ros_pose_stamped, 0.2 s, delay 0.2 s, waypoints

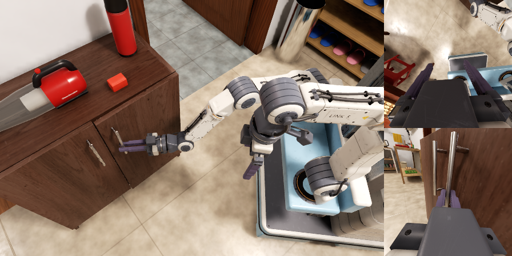R 983 99 619, 98 19 -5, 19 -98 0, 12. L 560 235 922, 3 1 -100, -4 -100 -1, 80. Camera 684 518 1528, 4 -51 -86, -99 -11 2
right_pose: {position: {x: 0.9829, y: 0.0991, z: 0.6190}, orientation: {x: -0.723, y: -0.068, z: -0.685, w: 0.064}}
right_gripper: {position: 0.0116}
left_pose: {position: {x: 0.5601, y: 0.2350, z: 0.9222}, orientation: {x: -1.000, y: 0.019, z: -0.017, w: 0.005}}
left_gripper: {position: 0.0800}

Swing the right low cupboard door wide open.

right_pose: {position: {x: 0.8980, y: 0.1405, z: 0.6190}, orientation: {x: -0.705, y: -0.172, z: -0.669, w: 0.163}}
right_gripper: {position: 0.0002}
left_pose: {position: {x: 0.6460, y: 0.1841, z: 0.9022}, orientation: {x: -0.983, y: 0.090, z: -0.149, w: 0.057}}
